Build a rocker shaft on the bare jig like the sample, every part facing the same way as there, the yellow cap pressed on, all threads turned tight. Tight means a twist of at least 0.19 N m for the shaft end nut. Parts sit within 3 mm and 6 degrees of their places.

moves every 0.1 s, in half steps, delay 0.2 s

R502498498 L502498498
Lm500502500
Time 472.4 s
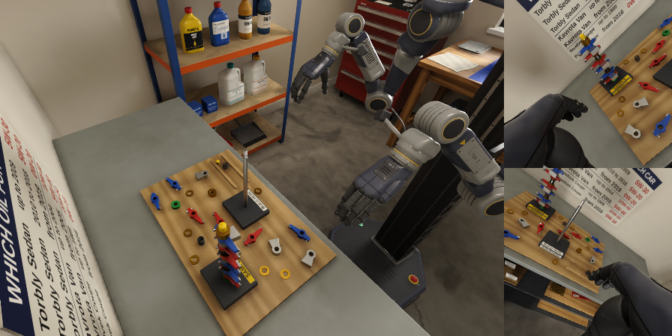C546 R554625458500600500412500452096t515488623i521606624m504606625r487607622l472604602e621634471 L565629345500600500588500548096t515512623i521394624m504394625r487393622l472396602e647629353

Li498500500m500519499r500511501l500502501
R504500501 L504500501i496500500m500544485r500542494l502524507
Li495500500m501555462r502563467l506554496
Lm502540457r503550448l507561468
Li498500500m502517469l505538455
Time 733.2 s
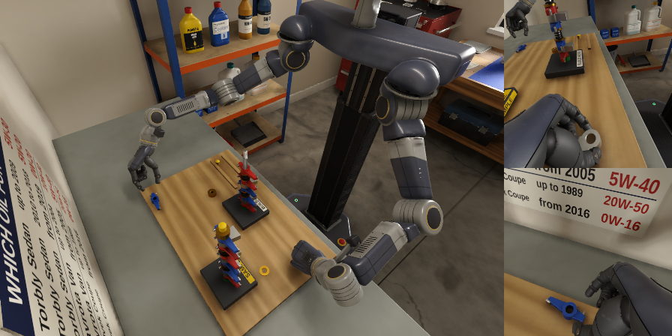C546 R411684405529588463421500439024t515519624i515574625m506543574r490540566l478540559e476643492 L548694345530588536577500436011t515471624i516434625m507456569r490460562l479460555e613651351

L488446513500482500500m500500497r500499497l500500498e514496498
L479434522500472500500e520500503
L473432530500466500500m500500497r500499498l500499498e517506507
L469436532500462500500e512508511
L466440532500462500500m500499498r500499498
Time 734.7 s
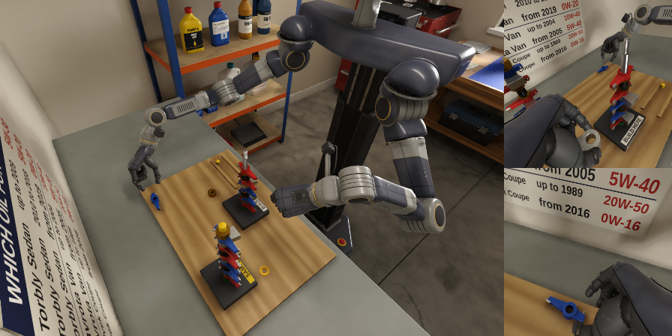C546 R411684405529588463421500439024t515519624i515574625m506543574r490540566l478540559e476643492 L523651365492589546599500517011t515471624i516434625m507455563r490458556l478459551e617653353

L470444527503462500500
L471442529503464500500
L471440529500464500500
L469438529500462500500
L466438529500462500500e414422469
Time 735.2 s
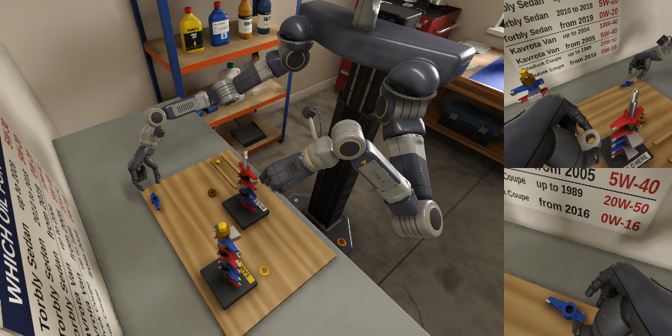C546 R411684405529588463421500439024t515519624i515574625m506543574r490540566l478540559e476643492 L514636373477589540587500550011t515471624i516434625m507455563r490458556l478459551e607644345

L459442535500464500500e403418480
L455450537502468501500e405426494
L461468533502478501500
L471484526500488500500
L487492515
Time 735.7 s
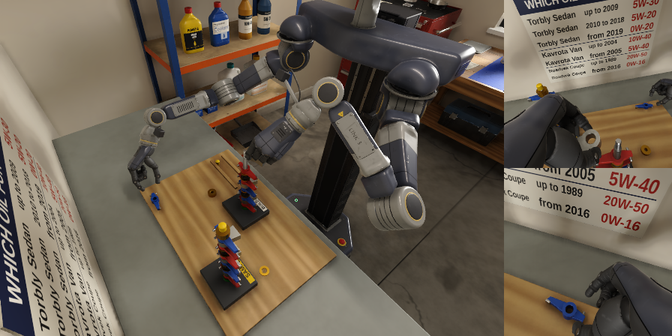C546 R411684406529588463421500439024t515519624i515574625m506543574r490540566l478540559e476643492 L502622381465588531566500575011t515471624i516434625m507455563r490458556l478459551e583624338

L498496506
hold
hold
hold
hold
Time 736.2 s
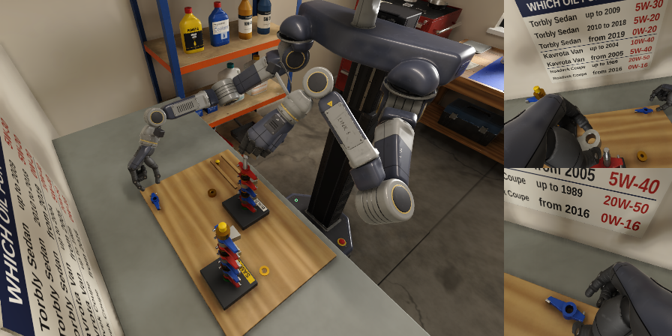C546 R411684406529588463421500439024t515519624i515574625m506543574r490540566l478540559e476643492 L499620383464588530564500577011t515471624i516434625m507455563r490458556l478459551e575620339

L503500500t503483495r500499499l500499499
hold
hold
L504500501
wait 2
L498500513
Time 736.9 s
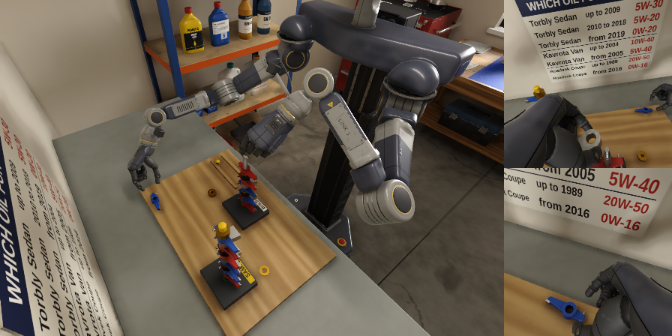C546 R411684406529588463421500439024t515519624i515574625m506543574r490540566l478540559e476643492 L499621383464588530564500577011t517471624i516435625m507455563r490457556l478458550e576621339

L495504526
L494506528t500483495
L496508522
L499508512
L502510504
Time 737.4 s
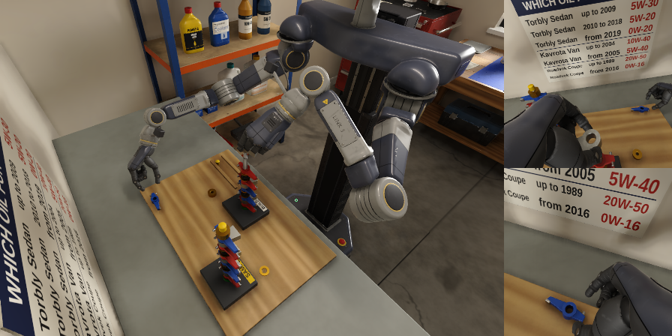C546 R411684406529588463421500439024t515519624i515574625m506543574r490540566l478540559e476643492 L498622388464589530564500577011t516471624i516435625m507455563r490457556l478458550e572620341

L504518501
L504524501
L504522501500494500500
L504522501500488500500
L503528502500480500500e492504504
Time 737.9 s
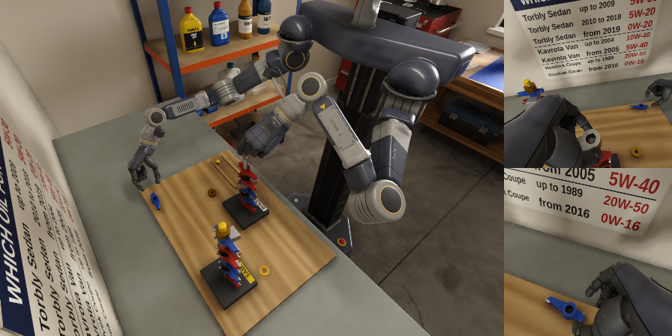C546 R411684406529588463421500439024t515519624i515574625m506543574r490540566l478540559e476643492 L498627389464589529563500578011t516471624i516434625m507455563r490457556l478458550e572624342

L503538502500474500500
L503542502500472500500
L503540502500474500500
L503532502500480500500
L503522502500488500500
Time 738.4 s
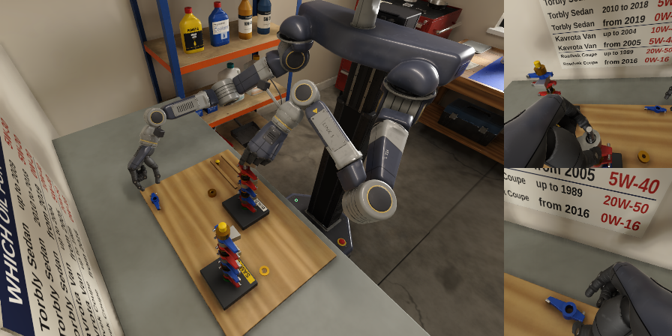C546 R411684406529588463421500439024t515519624i515574625m506543574r490540566l478540559e476643492 L498636389459588522546500589011t516471624i516434625m507455563r490457556l478458550e570626344

L504510501498494499500
hold
L503500500500500500500
hold
hold
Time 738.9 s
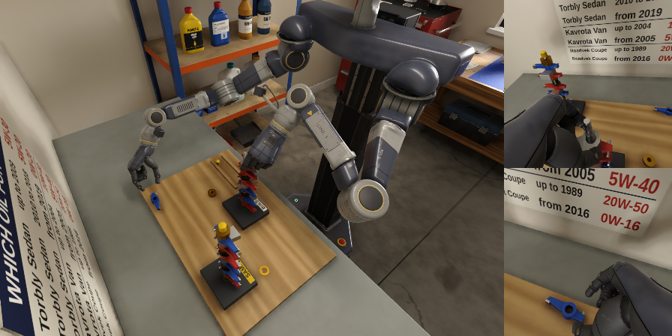C546 R411684406529588463421500439024t515519624i515574625m506543574r490540566l478540559e476643492 L498641389457589518538500592011t516471624i516434625m507455563r490457556l478458550e568629346

hold
Lt501491498i501509498
Lt500499500i500501500
Lt500501500i500499500
Lt500502500i500498500
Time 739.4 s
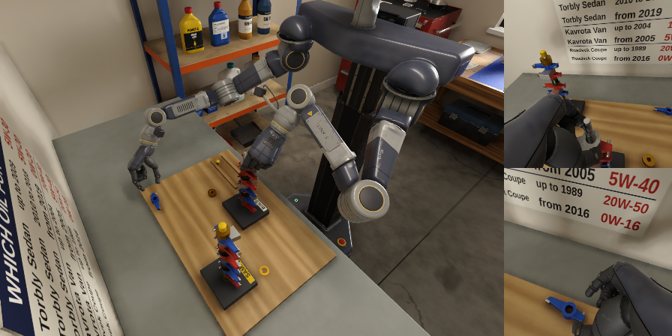C546 R411684406529588463421500439024t515519624i515574625m506543574r490540566l478540559e476643492 L498641389457589518538500592013t516472624i516434625m507455563r490457556l478458550e568629346

Lt500503500i500497500
Lt500508500i500493500m500501502r500501502l500501501
Lt500516500i500485500m500501506r500501504l500501503
Lt500516500i500486500r500502507l501502506
Lm500500506l501501504
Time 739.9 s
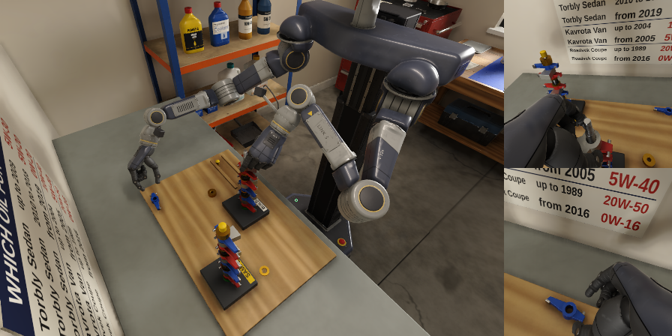C546 R411684406529588463421500439024t515519624i515574625m506543574r490540566l478540559e476643492 L498641389457589518538500592026t516481625i516425625m507456565r490458557l478459552e568629346

Li499496500m500500506
Lr500500502l500500502
Lr500500502
L502494501t499500500r500500502e500490497
L502486501r500500502l500500502e498480493
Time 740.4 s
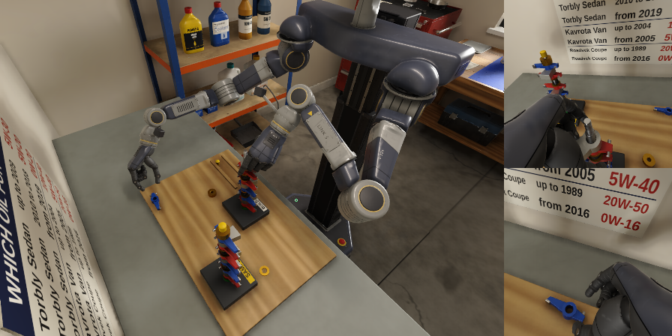C546 R411684406529588463421500439024t515519624i515574625m506543574r490540566l478540559e476643492 L498641389457589518538500592041t516492624i515415625m507456573r490460564l478460557e568629346

L503478500500506500500m500500501e503470485
L504476498500520500500e523470475
L504482498500532500500l501501501e543488472
L505490496502536501500e551506478
L505496496502536501500e549512484
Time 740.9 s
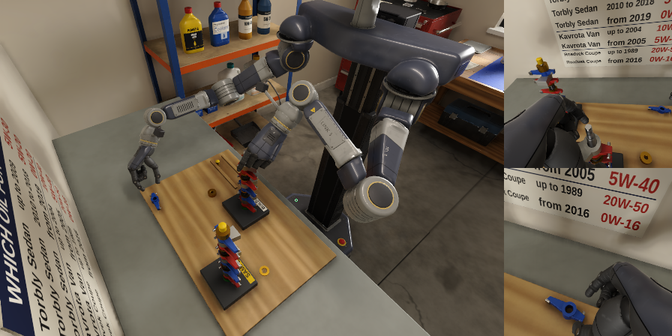C546 R411684406529588463421500439024t515519624i515574625m506543574r490540566l478540559e476643492 L498636389460589523550500586041t515492624i515415625m507456574r490460566l478460559e572623341

L504500498500536500500
R502498501 L501500498500536500500e540530497
L501498498502536501500
L503498500502536501500
L504500498499536502500
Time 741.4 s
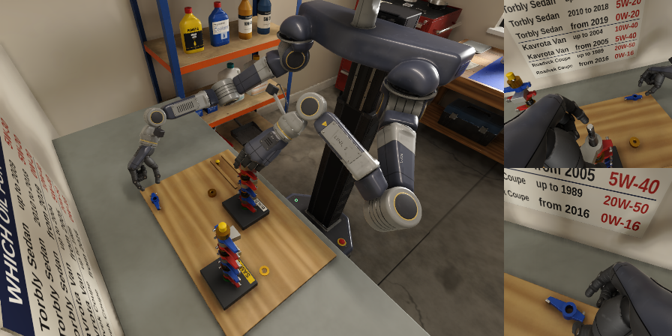C546 R411684406529588463421500439024t515519624i515574625m506543574r490540566l478540559e476643492 L498636389471588536577499564041t515492624i515415625m507456574r490460566l479461560e584628339

L504500498499536502500
L501498498500534500500
L501498498500536500500e512500497
L501500498500536500500
L501498498500536500500
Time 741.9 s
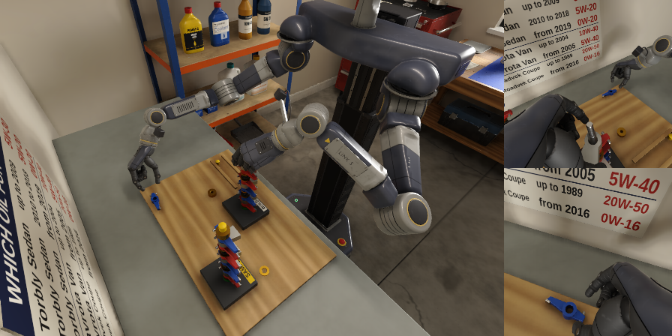C546 R411684406529588463421500439024t515519624i515574625m506543574r490540566l478540559e476643492 L499636389482589543592500538041t515492624i515415625m507456574r490460566l479461560e589631339

L503498500502536501500
L502498501500536503500
L502498501499534502500
L502506501500528500500
L503518500500514500500e500504503
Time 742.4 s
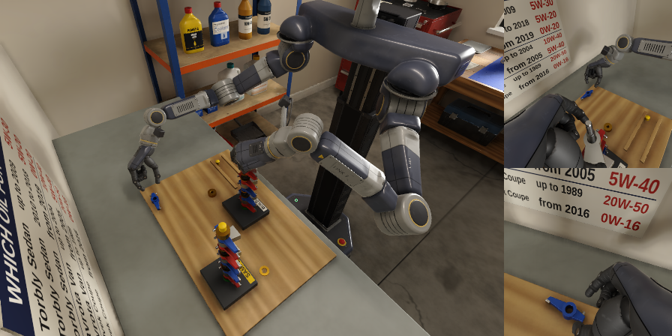C546 R411684406529588463421500439024t515519624i515574625m506543574r490540566l478540559e476643492 L499636388497588547600500505041t515492624i515415625m507456574r490460566l479461560e590631339

L503524500500504500500
L504520501
L503512502
L502504501
hold
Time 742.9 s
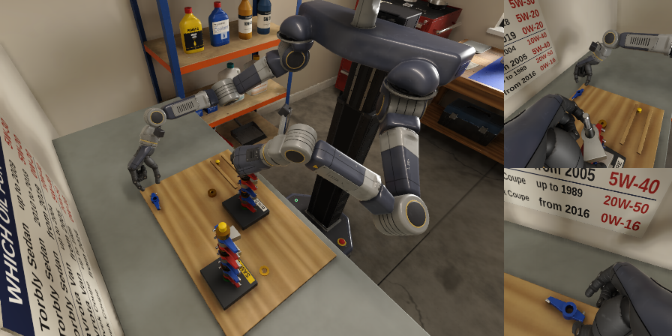C546 R411684406529588463421500439024t515519624i515574625m506543574r490540566l478540559e476643492 L500641388502588547600500495041t515492624i515415625m507456574r490460566l479461560e590634340

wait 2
Lt500496500i500505500
hold
Lt500496500
Lt500496500i500505500
Li500505500
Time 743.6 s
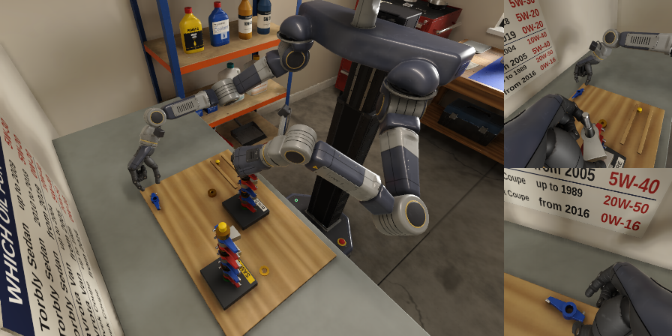C546 R411684406529588463421500439024t515519624i515574625m506543574r490540566l478540559e476643492 L499641388502588547600500495036t515489624i515419626m507456574r490460566l479461560e590634340

Lt500497500i500505500
Lt500496500i500501500
Lt501498500i501503500
Lt501494499i501508499m500500498r500500499l500500499
Lt501490499i501512498m500500497r500500497l500500497
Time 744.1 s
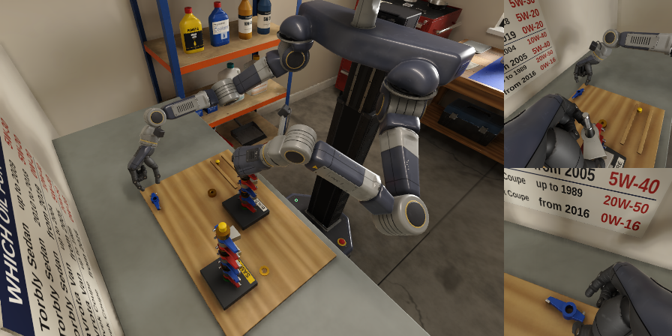C546 R411684406529588463421500439024t515519624i515574625m506543574r490540566l478540559e476643492 L499641388502588547600500495031t514486625i515423626m507456574r490460566l479461560e590634340

Lt500489499i501512498m500500497l501500497
L503496502t500488499i501513498m500500497r500500497
L503496502500494500500m500500497r500500497l501499497
L505496504500480500500t501488498m500500497
L506498505500468500500m500500497r500500497l500500498
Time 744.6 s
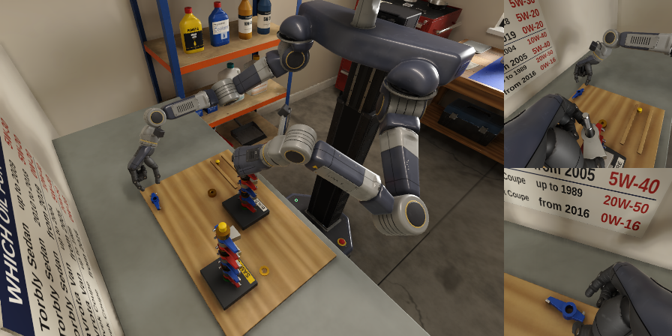C546 R411684406529588463421500439024t515519624i515574625m506543574r490540566l478540559e476643492 L499640388502588547600500496029t514485624i515424625m507456570r490460562l479461557e590634340

L506498505500464500500m500500497r500500497l500500498
L505498504500464500500
L505500504500464500500i502513498m500500497r499499498l500499498
L504500505500464500500e498492496
L505498506498464499500
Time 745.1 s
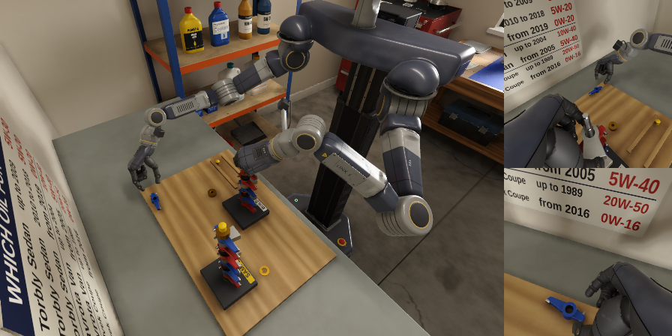C546 R411684406529588463421500439024t515519624i515574625m506543574r490540566l478540559e476643492 L500640389486588545596500529029t514484624i515424625m507456566r490460558l479460553e592634340

L505498506498464499500m500499498r500499499l500499499
L504500505500464500500
L502500507500466500500
L502498507500466500500r500499499
L504498505500472500500
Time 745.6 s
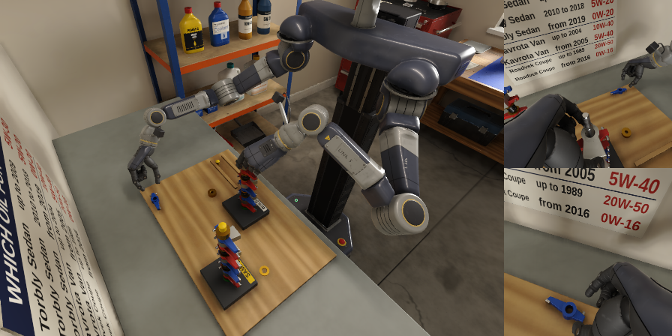C546 R411684406529588463421500439024t515519624i515574625m506543574r490540566l478540559e476643492 L500640390474589538582500557030t514484624i515424625m507455563r490458557l478459551e589633340

L503498502500484500500
hold
hold
R509520482 L502500501
R515542466 L502502501
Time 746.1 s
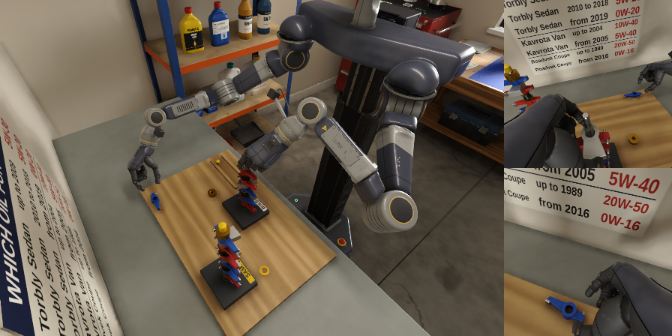C546 R411684406529588463421500439024t515519624i515574625m506543574r490540566l478540559e476643492 L499640390467588533571500570030t514484624i515424625m507455563r490458556l478458551e583632341

R515546469
R513538482
R510526493
R505516496
R503508500
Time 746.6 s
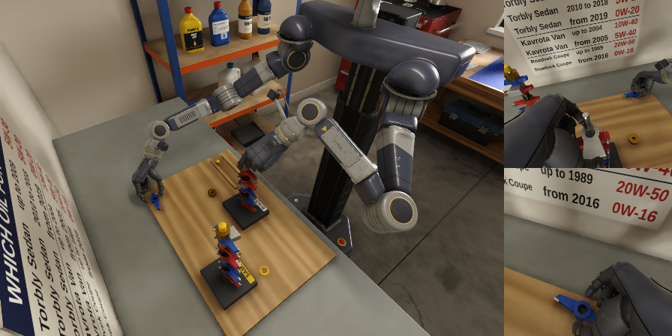C546 R414695399529588463421500439024t515519624i515574625m506543574r490540566l478540559e478646487 L499641390468589533572500570030t514484624i515424625m507455563r490458556l478458551e583632341

hold
hold
hold
Rt500505500i500495500 Lt501494499i500507499
Lt500501500i500501500
Ri500495500 Lt500501500i500498500
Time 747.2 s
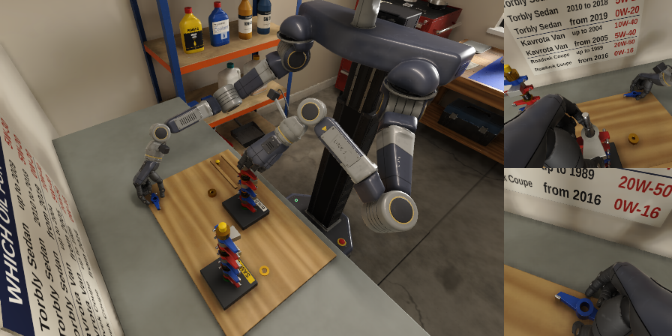C546 R414696399529588463421500439024t515520624i515574625m506543574r490540566l478540559e479646486 L499641390468589533572500570030t514484624i515424625m507455563r490458556l478458551e583632341

Rt500504500i500495500 Lt500502500i501497500
Ri500495500 Lt500503500i500496500
Rt500503500i500495500 Lt500507500i500492500m500501503r500501502l500501501
Rt500504500i500495500 Lt501505500i500494500m500501507r500503503l500501504
Rt500504500i500497500 Lm500502507r500501506l500501503
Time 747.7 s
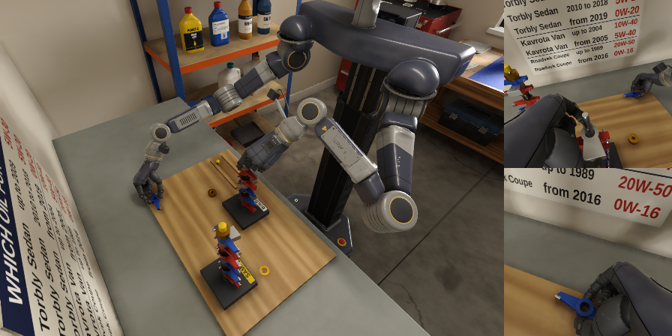C546 R414696399529588463421500439014t515526624i515566626m506543574r490540566l478540559e479646486 L499641390468589533572500570035t514488624i515420626m507455563r490458556l478459551e583632341

Rt500502499i500496499 Lm500500506r500501504l501501505
Rt500506498i501492497m500500498r500500498l501500498 Lm500500505r500500503
Rt501511497i502488496m500500497r500500497 Lr500500502l501501504
Rm500500497l501500497 Lr500500502l500500502
Rt501512497m500500497r500500497 Lr500500502l500500502
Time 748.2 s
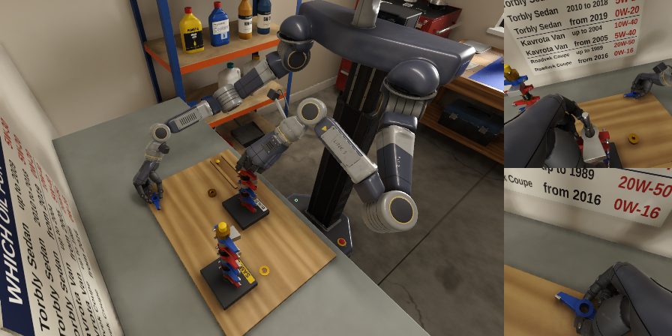C546 R414696399529588463421500439011t515527624i515563625m506544573r490540565l479540558e479646486 L499641390468589533572500570041t515492624i515415626m507457573r490460562l479460557e583632341

Rm500500497r500500497l501500498 Lr500500502
Rm500500497l500500498 Lr500500502
Rm500500497r500500497l500500498 Lm500500501
hold
R502492501m500500497r500501497l500501498 L502494501
R502484501e494490505 L503486502e496486495
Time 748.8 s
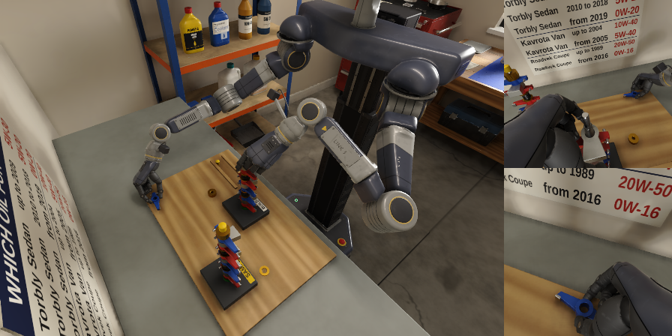C546 R414696399529588463421500439011t515528624i516563625m506544567r490540560l479540554e479646486 L499641390468589533572500570041t515492624i515415626m507457574r490460566l479461560e583632341

R504472501m500500497r500501498l500501498 L509480494
R507464500 L516480482
R518452499 L523488465
R531438498500498500500m500501499r500501499l500501499 L529506447
R548428496500496500500 L533528432e589534501
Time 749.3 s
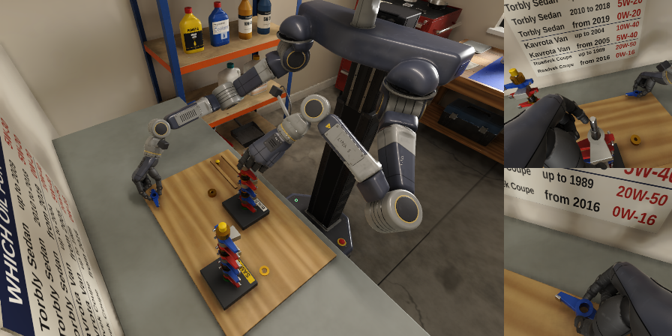C546 R416689399528588463421500439011t515528624i516563625m506544564r490541557l478541552e477645490 L502637386468589533572500570041t515492624i515415626m507457574r490460566l479461560e586630339

R564424495500496500500 L531548424e602544511
R574424495500494500500r500501499 L527560423500498500500e598550523
R579426494500494500500 L526568425500494500500e585550533
R581428495498494499500 L522572429500486500500e571548538
R582430493500494497500 L520574433500474500500e553546542
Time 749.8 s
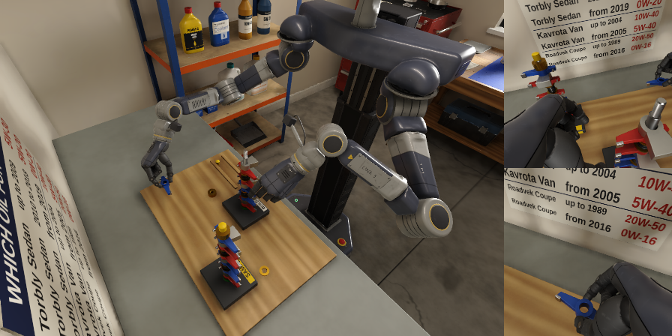C546 R430671398529589464423500436011t515528624i516563625m506545563r490542556l478542551e478645496 L509648368467588533571500571041t515492624i515415626m507457574r490460566l479461560e607639342

R582430493501494498500 L519574437498466499500e538544543
R582430493500494500500 L518572441498464499500e527542545
R581430495500494500500 L518568446499464502500e520540544
R580428497500494500500e481472496 L516570447499462502500e514540545
R579426494500492497500e478466489 L515570449500464500500e506536542
